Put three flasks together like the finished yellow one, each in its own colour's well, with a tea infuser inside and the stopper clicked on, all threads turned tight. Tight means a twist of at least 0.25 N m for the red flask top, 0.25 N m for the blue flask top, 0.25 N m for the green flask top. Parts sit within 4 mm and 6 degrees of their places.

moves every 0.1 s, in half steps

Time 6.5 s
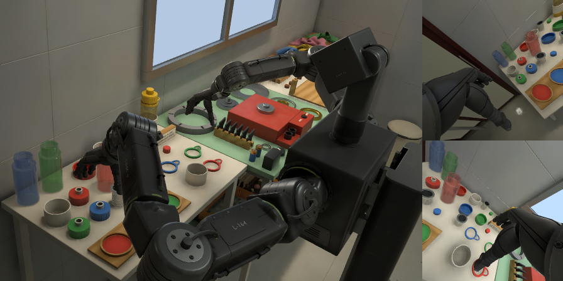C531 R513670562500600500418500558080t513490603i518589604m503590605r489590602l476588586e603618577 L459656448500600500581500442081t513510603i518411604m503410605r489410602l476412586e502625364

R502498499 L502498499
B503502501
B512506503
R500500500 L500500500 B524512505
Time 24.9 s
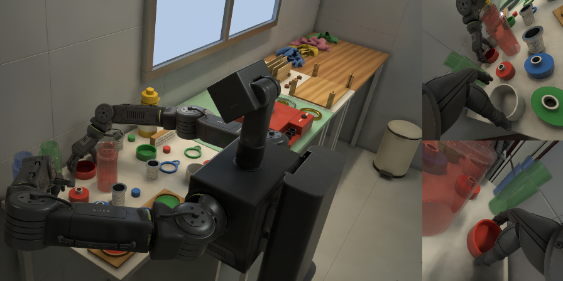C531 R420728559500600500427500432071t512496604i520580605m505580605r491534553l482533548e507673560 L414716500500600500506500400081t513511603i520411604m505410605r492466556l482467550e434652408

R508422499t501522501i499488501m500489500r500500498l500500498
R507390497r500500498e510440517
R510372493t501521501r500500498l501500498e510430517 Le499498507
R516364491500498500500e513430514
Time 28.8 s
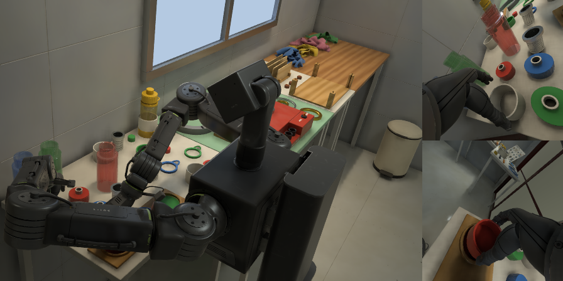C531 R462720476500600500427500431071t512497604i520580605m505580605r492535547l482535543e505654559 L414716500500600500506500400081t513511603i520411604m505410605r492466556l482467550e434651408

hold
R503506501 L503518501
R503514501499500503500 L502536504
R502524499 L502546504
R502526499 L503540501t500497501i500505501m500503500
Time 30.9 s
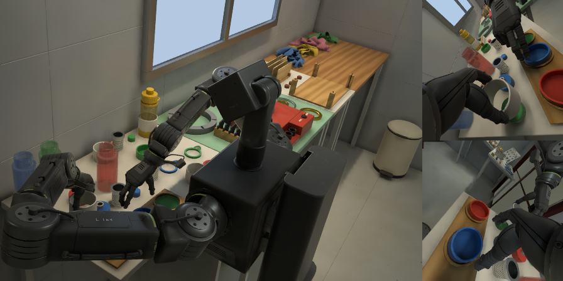C531 R474710506499600499427499431080t512490603i520589604m505590605r492534554l482533549e535645579 L439707488499600500475500403070t512502605i520419605m505419606r492467549l482466544e438649393

R531492629 L619520438499544498500
R527496630 L614522441499542498500
R521500631 L593516452499534498500
R515502631 L568512465499524498500
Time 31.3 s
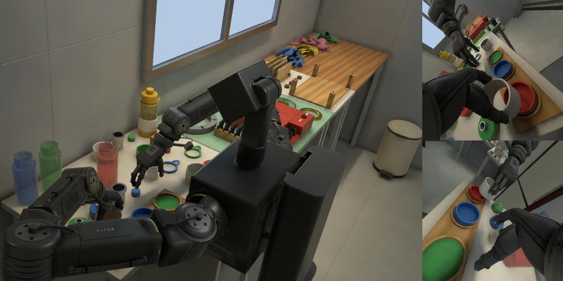C531 R479709528499600499427498431080t512490603i520589604m505590605r492534556l482533550e555649585 L458710478499600501452500412070t512502605i520419605m505419606r492466548l482465543e441652386

R507504635 L538506481t502482501r500499499
R503506634e550520504 L518504492497506499500
R498508632
R492508630
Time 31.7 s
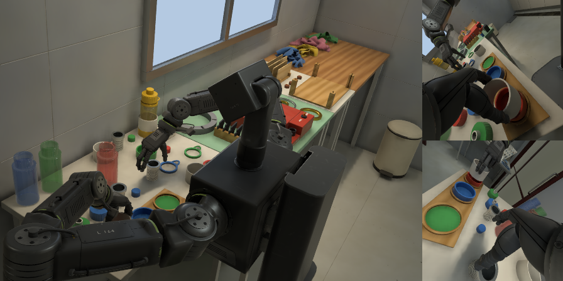C531 R479710551499600499427498431080t512490603i520589604m505590605r492534556l482533550e566653587 L463711476500600500447500415070t513502605i520419605m505420606r492465547l482465543e441652385

R488510630
R481512629504500498500
R475516627
R470520625
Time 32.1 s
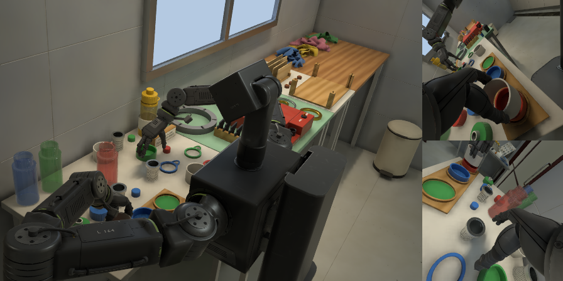C531 R476712574500600499427499431080t512490603i520589604m505590605r492534556l482533550e564656587 L463711476500600499447499415070t513502605i520419605m505420606r492465547l482465543e441652385

R468528621502502499500e436514498
R468536610
R473540582 Lt500482501r499499500
R483540551
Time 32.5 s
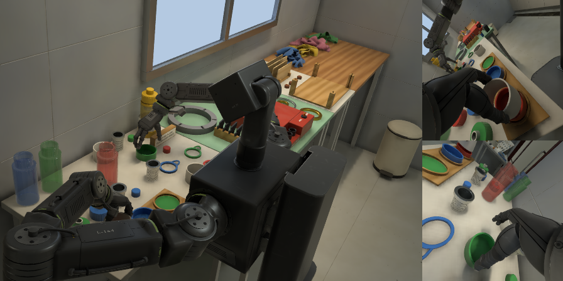C531 R470718593500600499427499432080t512490603i520589604m505590605r492534556l482533550e553660586 L463711476500600499447499415070t513502605i520419605m505420606r492465547l482465543e441652385

R493528523
hold
R500502500
hold
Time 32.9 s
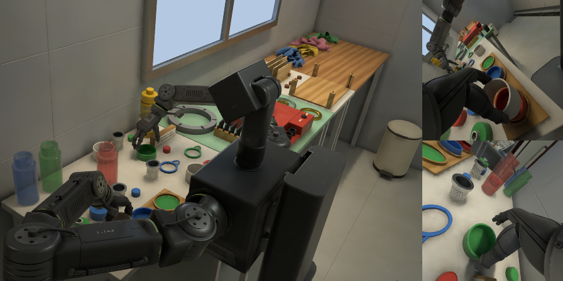C531 R469721597500600500427500432080t512490603i520589604m505590605r492534556l482533550e551662586 L463711476500600499447499415070t513502605i520419605m505420606r491464547l482465543e441652385

hold
hold
hold
R501498497
hold
hold
R501498497
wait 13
Lt499482501i499513501
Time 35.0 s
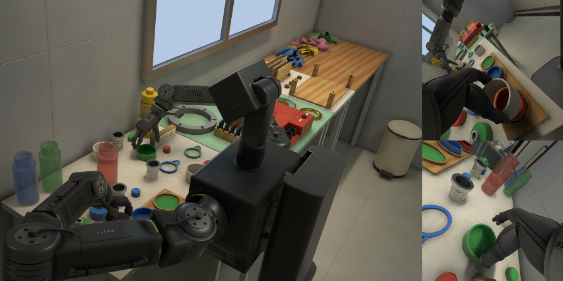C531 R469721596500600500427500432080t512490603i520589604m505590605r492534556l482533550e550662586 L463711476500600499447499415070t513502605i520419605m505420606r491464547l482465543e441652385

hold
hold
hold
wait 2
R501516497 L502506499502500499500t502482501
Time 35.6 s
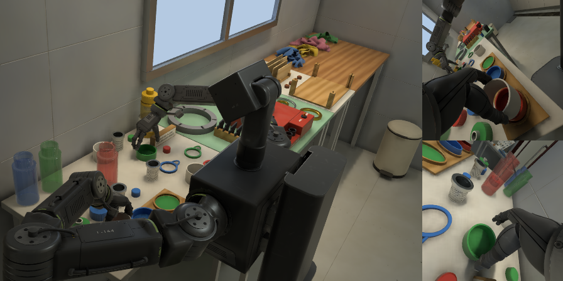C531 R469721596500600500427500432080t512490603i520589604m505590605r492534556l482533550e550662586 L463711476500600499447499415070t512502605i520419605m505420606r491464547l482465543e441652385

R498532496 L502514499504500500500
R498540496 L500516500
R498534496t501508501i500494501m500497500 L500514500t501487501i499510501m500506500
R501522497t501510501i500488501m500492500 L502508499t500496501i500503501m500502500
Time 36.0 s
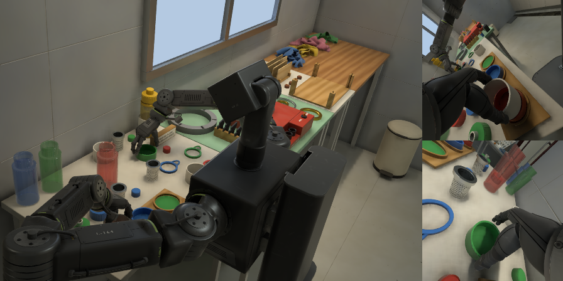C531 R468728596500600500427500432080t512492603i520588605m505589605r492534556l482533550e549665585 L462714476500600501447501415070t513502605i520419605m505420606r491464547l482465543e441654385

R501510497t500509501i500487501m500488500 L502504499t499500500i500499500m500499500
Rt500502501i500499500m500488500 Lt500501500i500499500m500498500
Rt500509501i500497501m500501500r500500499 L502498499t500501500i500498500m500498500
R502502499t501519501i499494501m500499500r500500497l500500498 L501484502t500502500i500498500m500498500
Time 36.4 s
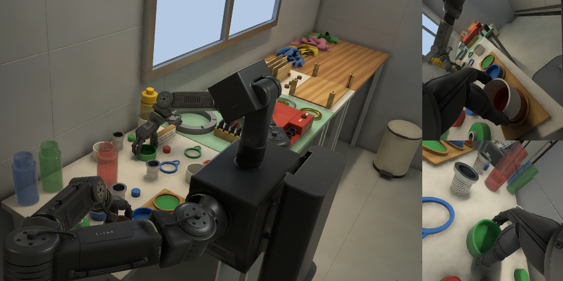C531 R468729596500600500427500432074t512495604i520582605m505581605r492534555l482533550e549665585 L463714476500600501447501415075t512505604i520417605m505418606r491464547l482465543e441654385

R502498499t501525501i499490502m500496501 L499468507t500505499i500494499m500494500r500501501l500500501
R503482497t501521501i499489502m500493501l501500498 L493442525i500494499m500494500r500501504l500501503e493470525
R503462492500498500500t501521500i499486501m500491500r500500498l501500498 L488424547r500501503e486458543
R510430478500496500500i499485501m500490500r500500498 L481420572r500501505l501502503e479452566
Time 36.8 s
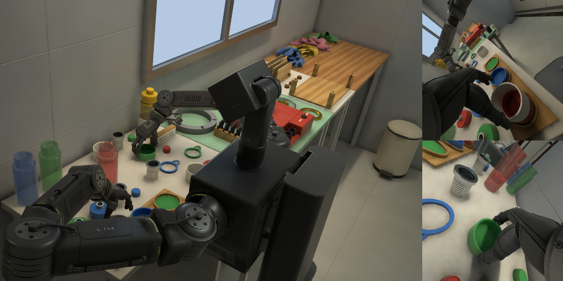C531 R468726596500600500427500432071t512499605i520583605m505583606r492534552l483533547e550664586 L461706480500600501447501415081t512509604i520410604m505412606r491465550l481466546e440650388

R516408458500494500500r500500498l500500498 L478426589t500495501i500506501m500502499r500501505l501501504
R528406431500490500500e548452505 L474438599500500500500t500492501i500511501m500508499
R535420406500486500500i499487501m500492500r500500498l500500498e552460503 L473448606i500512501m500511500
R542444387500484500500e555472502 L470458610t500495500i500505500m500506500l500500501
